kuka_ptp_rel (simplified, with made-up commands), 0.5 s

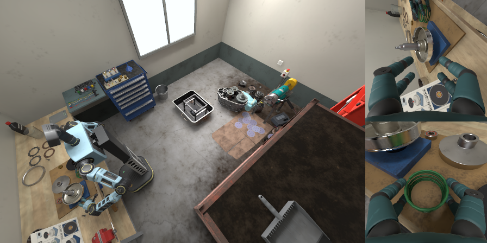R joints -37 19 -23 116 1 -20 89, 336 -80 923, 71 41 -57, 50 -86 0, 76, tips 19 -45 131, 19 46 132, -19 46 131, -19 -45 131. L joints -66 51 32 124 124 -44 -90, 311 272 1061, 47 -74 -48, -28 39 -88, 48, tips 19 32 131, 19 -32 131, -19 -32 131, -19 32 131. Torso joints 890. Base. Camera -369 864 2365, -30 -45 -84, -79 62 -5

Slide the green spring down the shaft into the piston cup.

R: PTP_REL {A1 2.54, A2 -1.29, A3 -1.43, A4 12.60, A5 0.32, A6 -15.35, A7 -1.27}
R: GRIP(60.6)
L: PTP_REL {A1 0.07, A2 0.01, A3 -0.08, A4 -0.09, A5 0.03, A6 -0.02, A7 -0.06}
L: GRIP(47.1)
